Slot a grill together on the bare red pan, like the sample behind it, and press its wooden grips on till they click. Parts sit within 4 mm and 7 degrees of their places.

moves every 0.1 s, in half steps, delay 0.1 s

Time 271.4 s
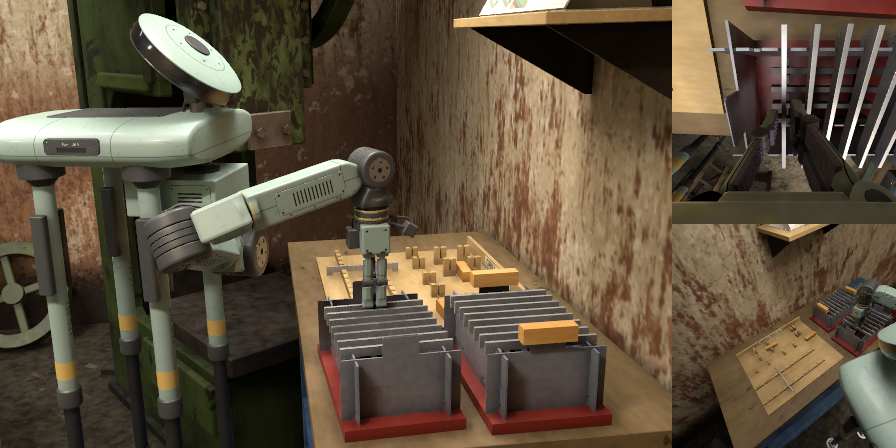C515 R515619569500600499515499401015e433582540

R500436574e538464512
R499468597e552484503
R500496609500502502500e559494499
R499518607e558492503
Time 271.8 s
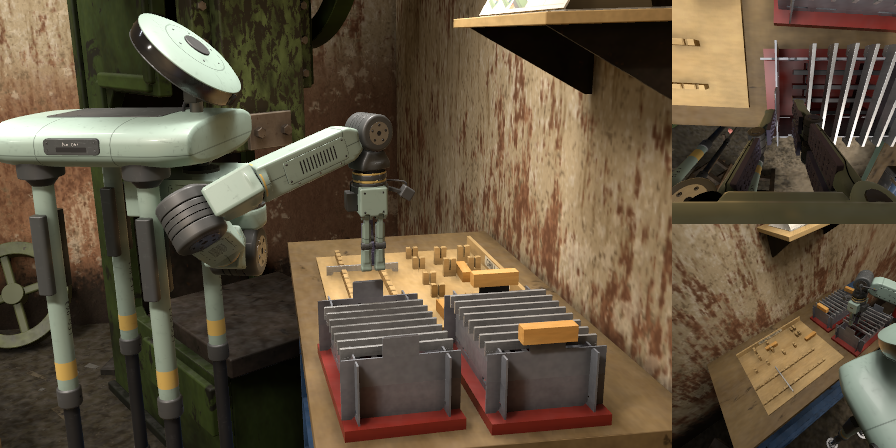C515 R515606586500600499515499401021e443574542

R497530607e563494506
R498532609e562484513
R498534611502502500500e571484517
R500534609e588494519
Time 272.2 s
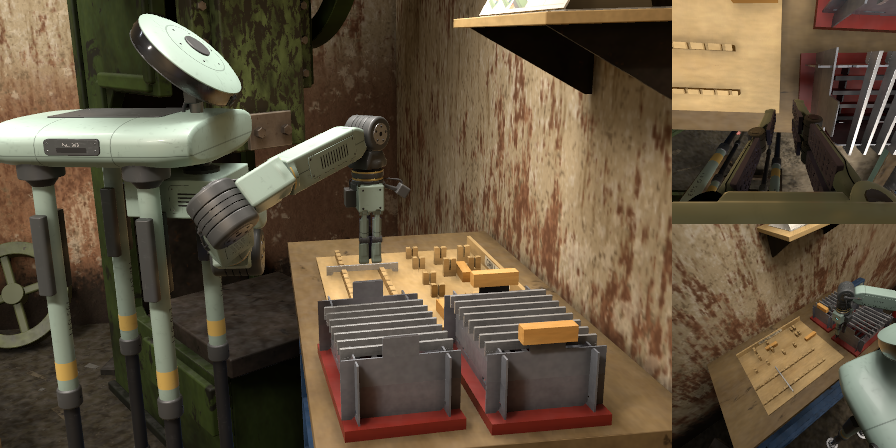C515 R515611606500600499514499401021e453572544

R499536607e607512521
R499536607e615516530
R498534609e626524541
R498534609502502500500e627526554
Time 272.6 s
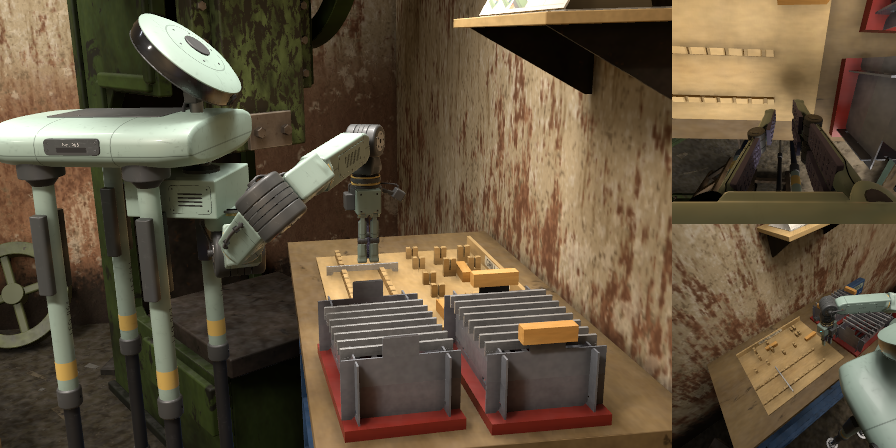C515 R515618628500600499513499401021e475572550

R500534609e613514567
R500534609e606512579
R498534609e610526588
R499534607502502500500e594520592
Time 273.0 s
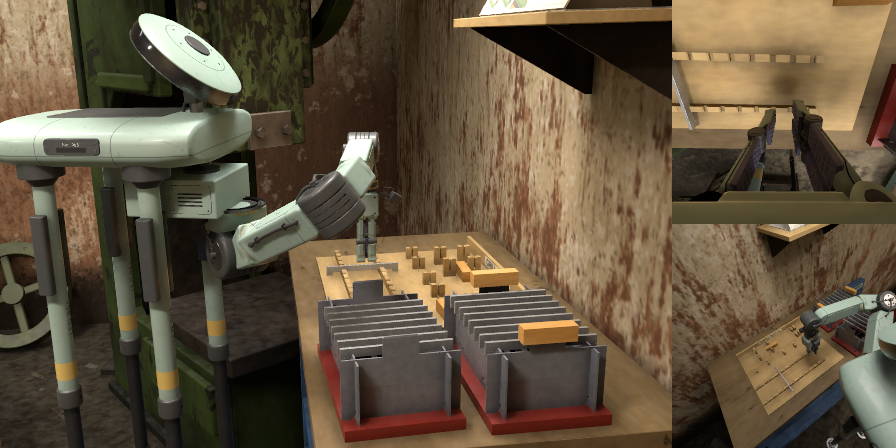C515 R514625652500600499513499401021e500575564

R500534609e582514599
R500534611e575522608
R499534607e562520605
R499534605502502500500e546508604
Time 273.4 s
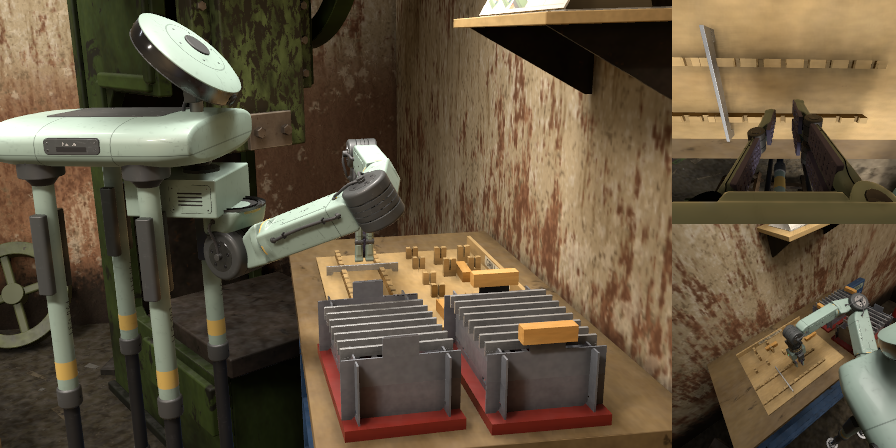C515 R514633678499600499512499401021e522580591

R500532598e534504595
R502526582
R502520557
R501514533
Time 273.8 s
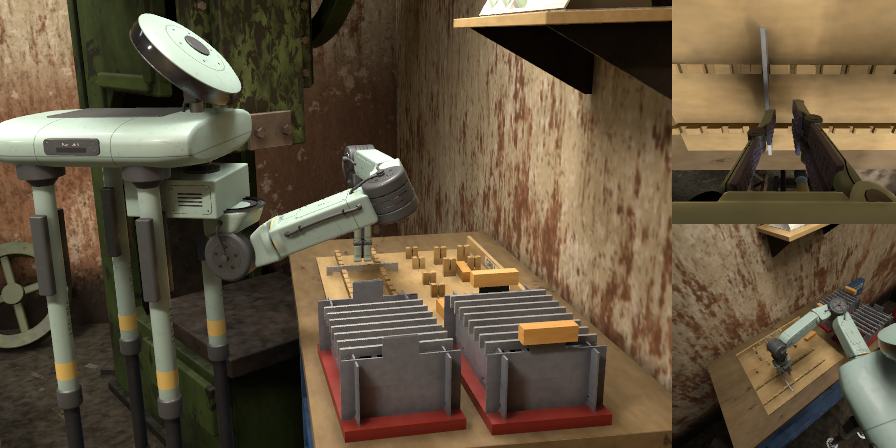C515 R513639695499600499511499401021e527581606

R501506512
hold
hold
hold
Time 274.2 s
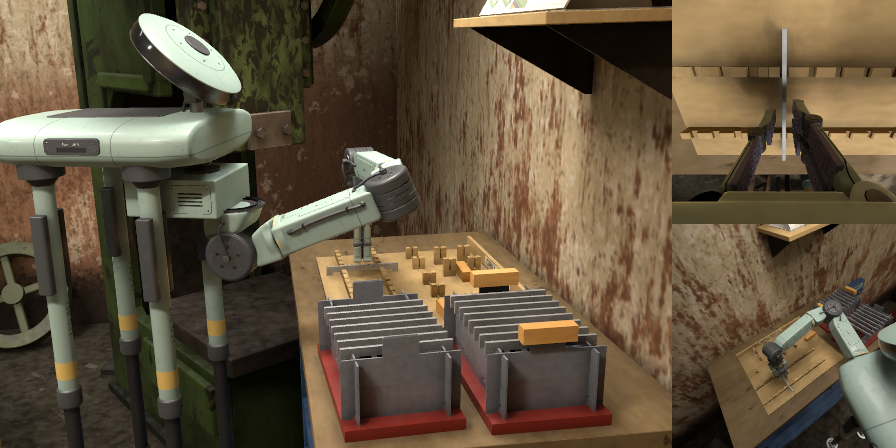C515 R513641699500600499511500401021e528581610

R502514500
R504530499
R502534500
R500528498
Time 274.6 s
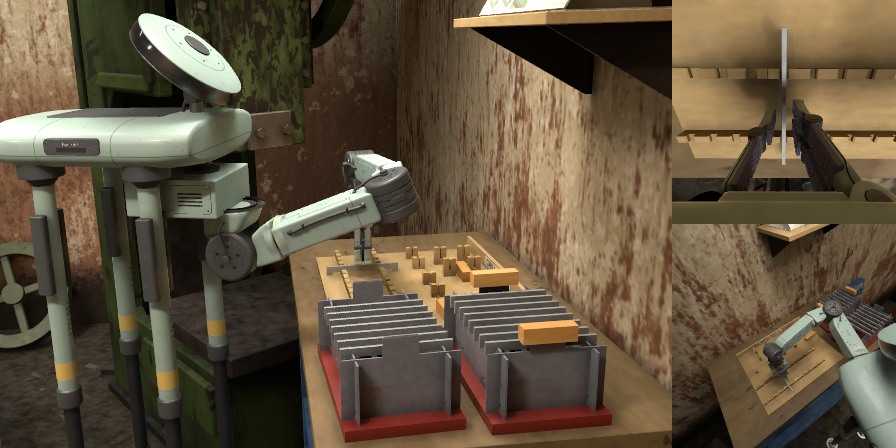C515 R514644699500600500511500401021e528582610

R500514500
hold
R500500500
R500500500500500500479
hold
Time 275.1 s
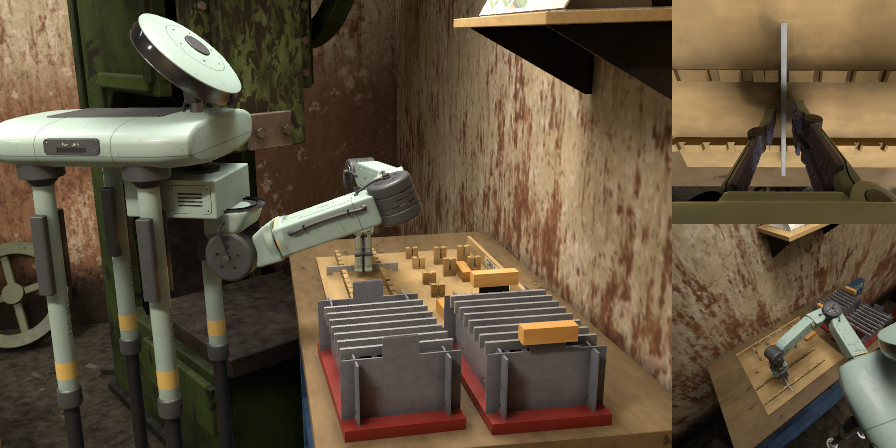C515 R514647699500600500511500401021e529584610

hold
hold
hold
hold
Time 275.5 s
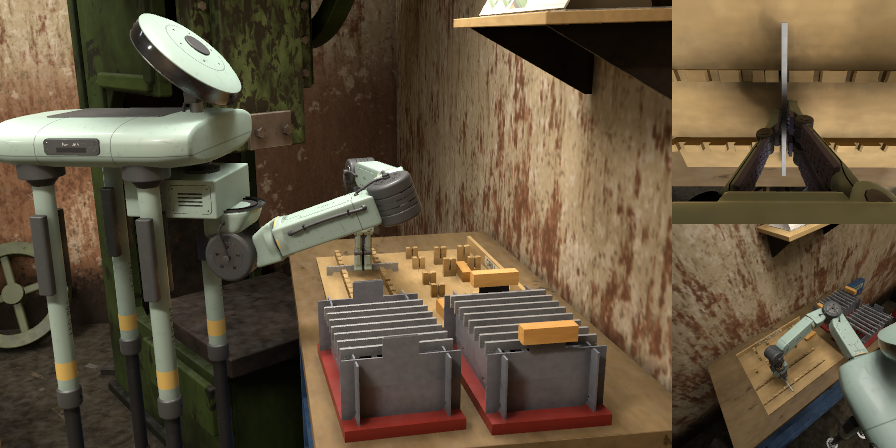C515 R514647699500600500511500401006e529584610

hold
hold
hold
hold
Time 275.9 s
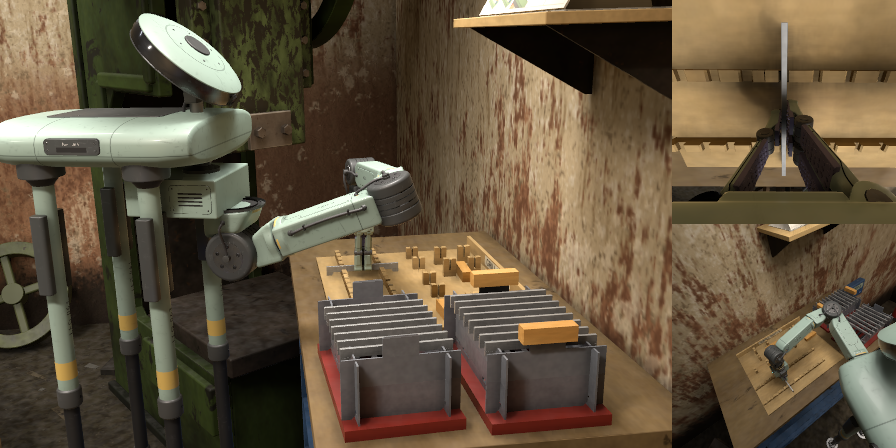C515 R514647699500600500511500401006e529584610

R500482500
R500462498
R499432494e492480492
R500408484e497498488
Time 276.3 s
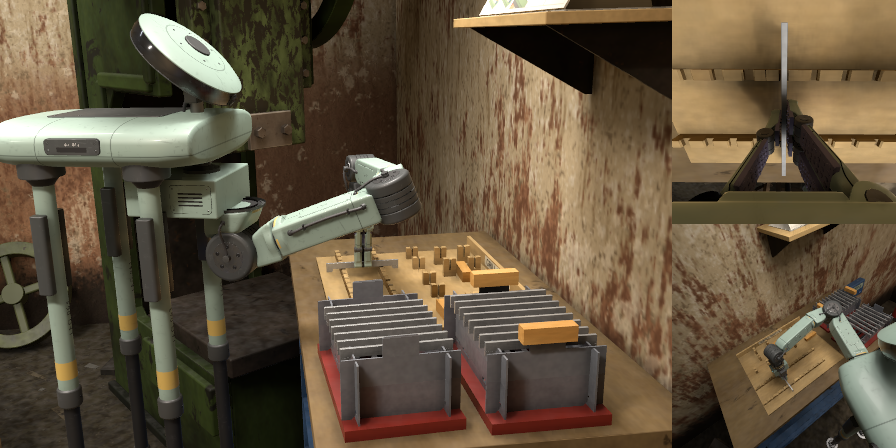C515 R514644699500600500511500401006e528582610

R500406465e494498473
R502412444e484486454
R501426424e475482436
R500442410498498500500e469488419
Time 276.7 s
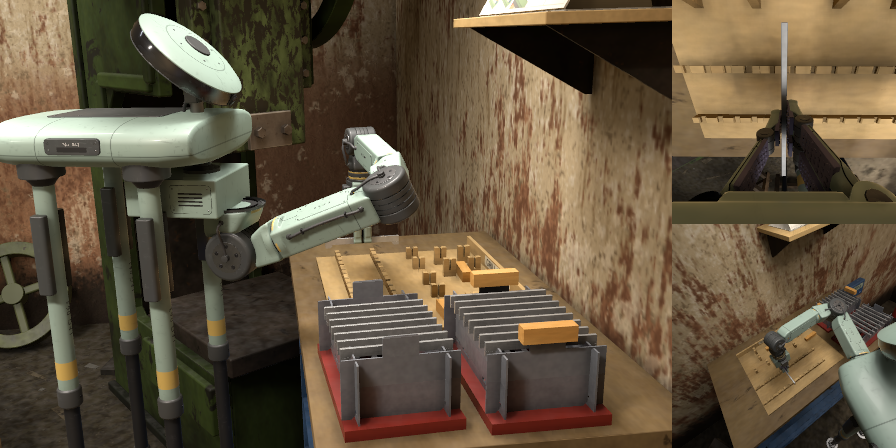C515 R514623690500600500511500401006e525579600

R500460402e459488409
R502468397
R501474395
R501478395498498500500
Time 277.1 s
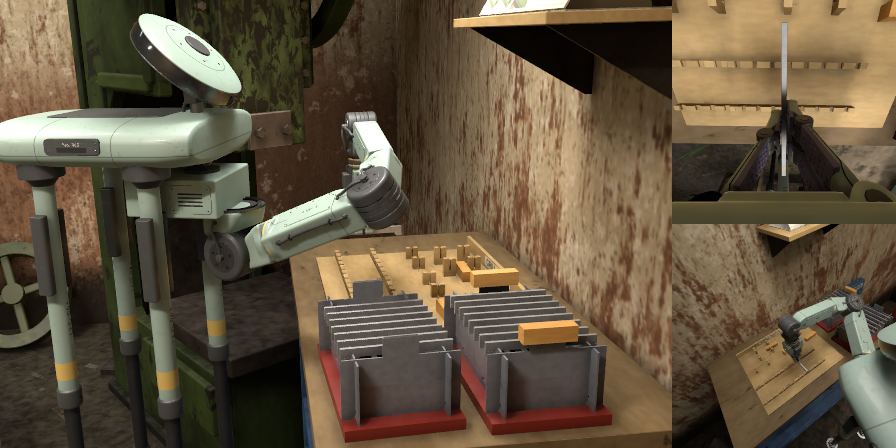C515 R514615672500600500512500401006e518578585

R501478395e430498407
R502476391e413488405
R500476391e407490412
R501478395e405494423
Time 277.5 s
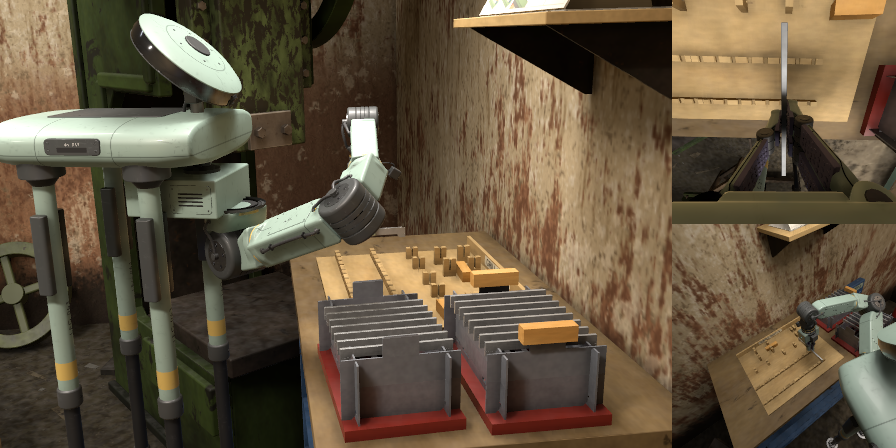C515 R514609647500600500512500401006e499579560

R501478393498498500500e394492428
R500478391e390490439
R501478395e394492450
R501476395e389486461
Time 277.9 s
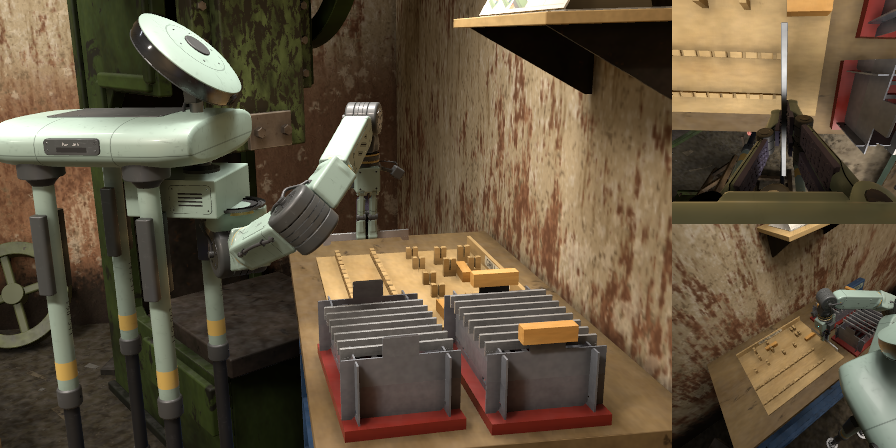C515 R515605627500600500513500401006e482578550

R499476396500498500500e387482472
R499478396e396484482
R501482393e405490488
R501488395498500500500e413490495
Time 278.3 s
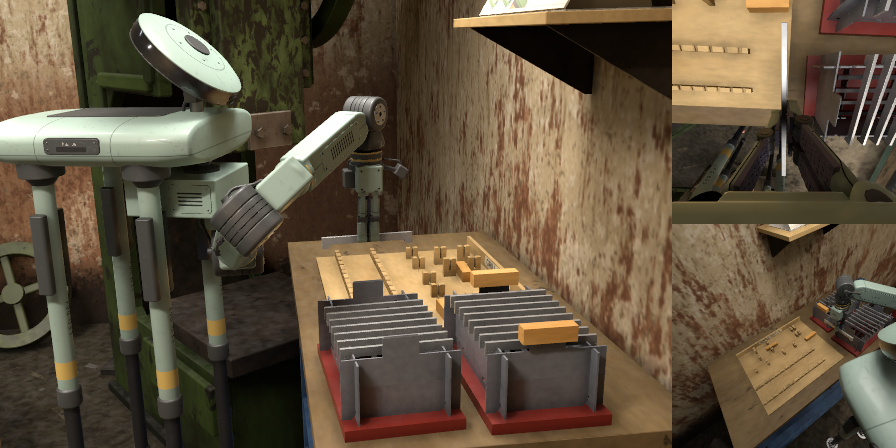C515 R515600605500600501514501401006e459576543

R500502402e429500495
R500518410498498500500e434500498
R501540430e450514495
R500552453
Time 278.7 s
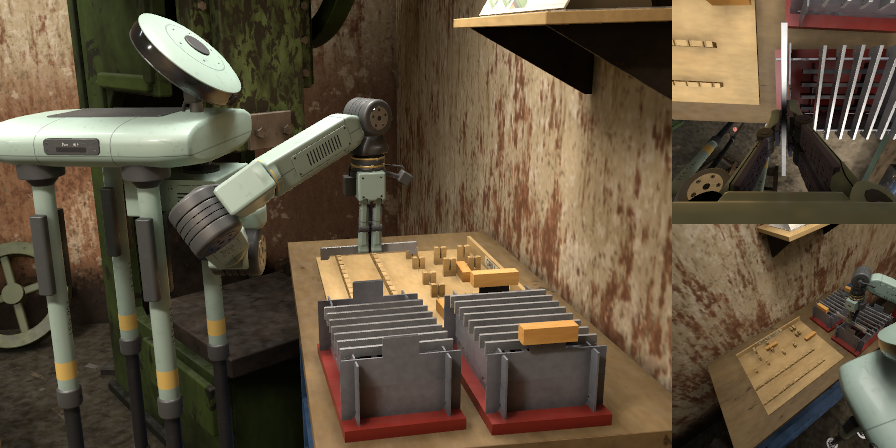C515 R514601583499600501515501401006e443576542

R500564473e477528489
R501566487e471504500
R500552498e476496503
R500532500
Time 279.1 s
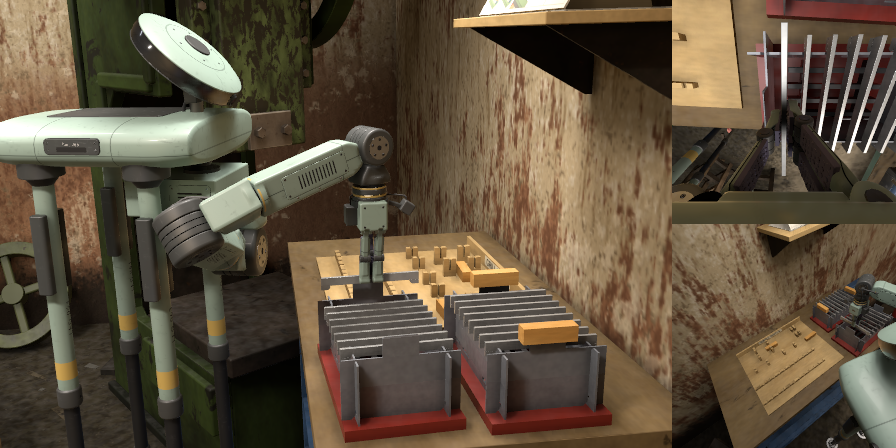C515 R514616576499600500515500401006e435579541

R500514500
hold
hold
hold
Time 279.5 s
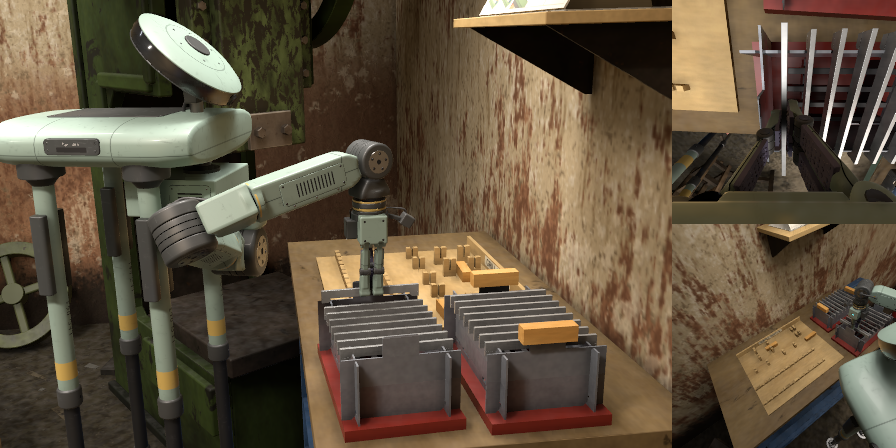C515 R514618576500600500515500401006e435580540

R500502500
R500504500
R500506500
R500508500
R500510500
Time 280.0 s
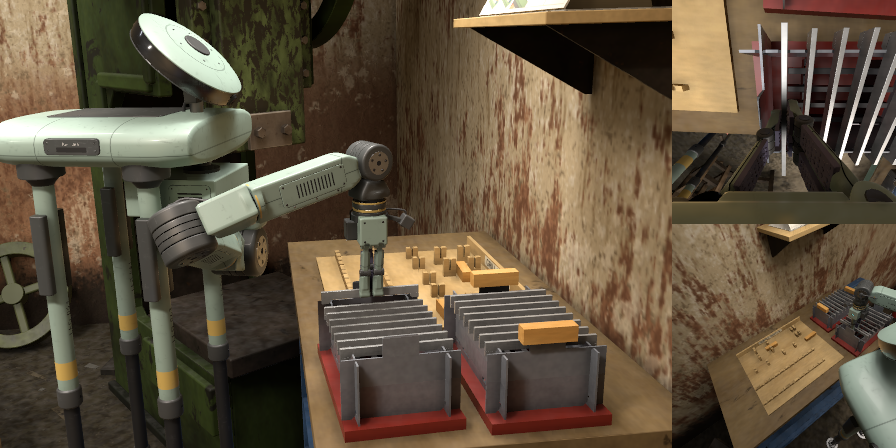C515 R514620576500600500515500401006e435581540

R500508500
R500508500
R500508500
R500508500
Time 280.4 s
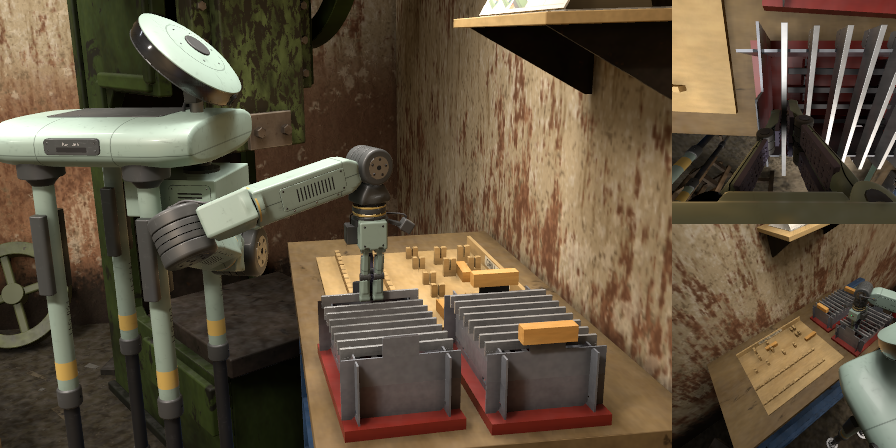C515 R514621576500600500515500401006e435581540

R500508500
R500508500
R500510500
R500508500
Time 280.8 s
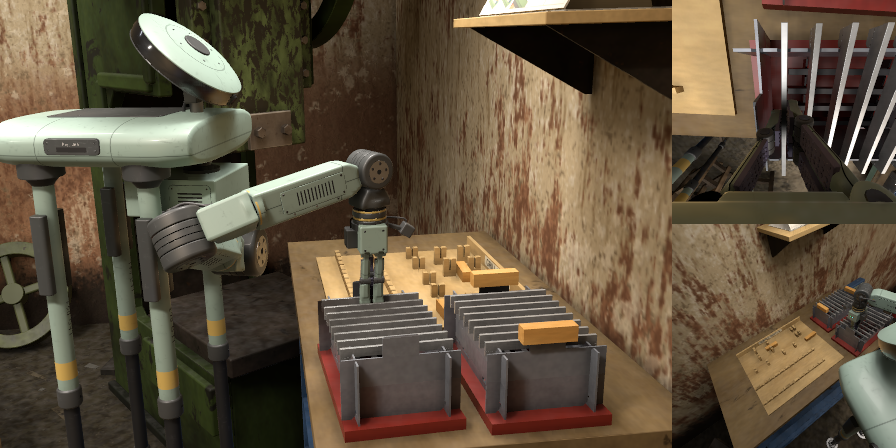C515 R514624576499600500515500401006e435583539

hold
hold
R500500500
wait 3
R500500500500500500510
R500500500500500500509
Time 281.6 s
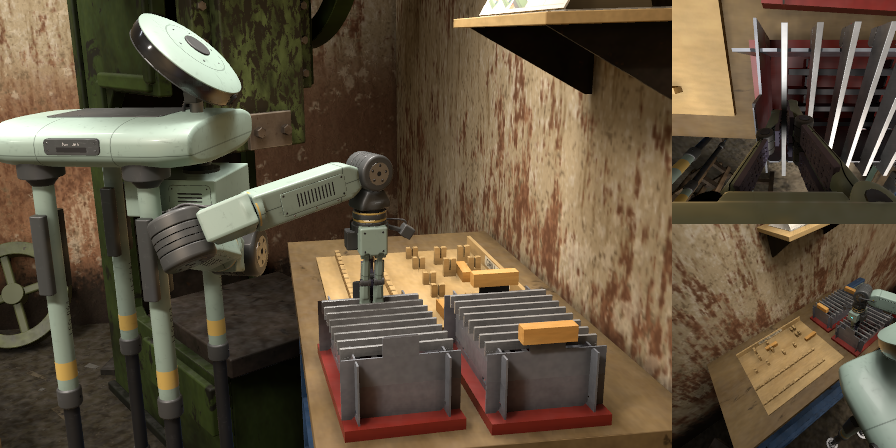C515 R514624576500600500515500401006e435583539

hold
hold
R500494500
R500480500
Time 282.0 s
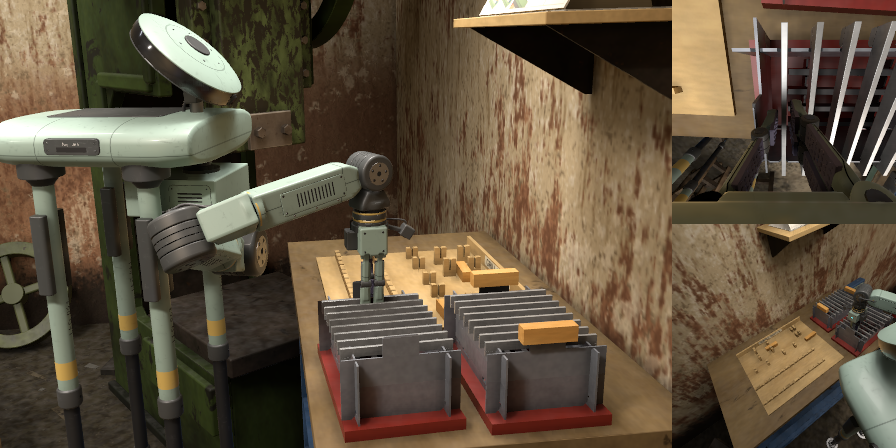C515 R514624576500600500515500401015e435583539

R500456500
R500424502
R507402511e526460515
R516396527e552468511
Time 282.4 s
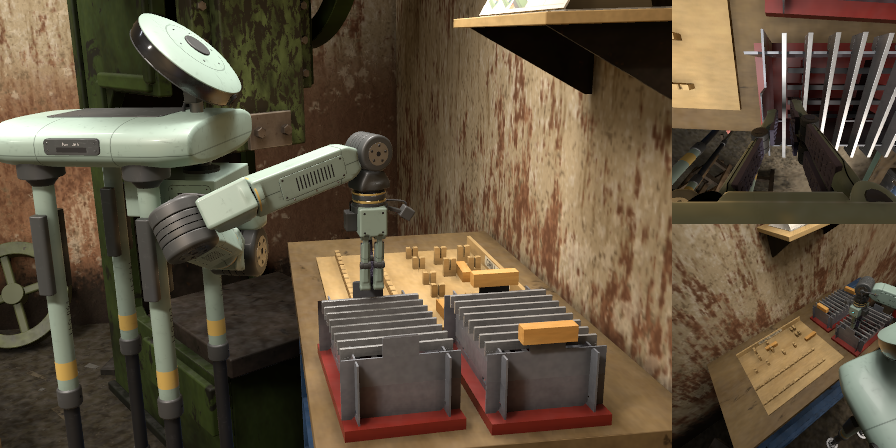C515 R515612576500600500515500401015e435579541

R527414547500500500540e576478508
R540442567500502500540e582468517
R550468585500502500540e589468523
R552496593500502500540e595482522
